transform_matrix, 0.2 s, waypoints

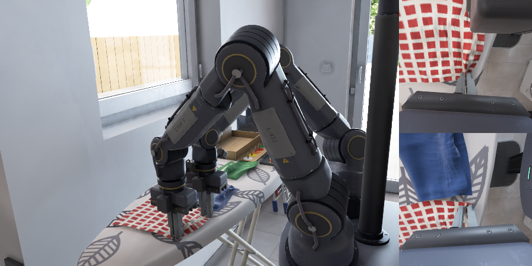R 373 123 934, 0 0 -100, -100 1 0, 9. L 390 251 934, 0 0 -100, -100 7 0, 2. Base. Camera -66 877 1399, 49 -83 -26, -86 -50 -5
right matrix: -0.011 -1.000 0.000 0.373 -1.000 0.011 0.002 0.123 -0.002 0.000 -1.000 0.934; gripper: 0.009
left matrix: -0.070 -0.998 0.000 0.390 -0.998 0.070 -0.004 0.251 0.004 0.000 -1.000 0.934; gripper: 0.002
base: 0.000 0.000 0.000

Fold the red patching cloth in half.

right matrix: -0.012 -1.000 0.001 0.373 -1.000 0.012 0.000 0.122 0.000 -0.001 -1.000 0.932; gripper: 0.007
left matrix: -0.070 -0.998 -0.003 0.391 -0.998 0.070 -0.004 0.251 0.004 0.003 -1.000 0.932; gripper: 0.000
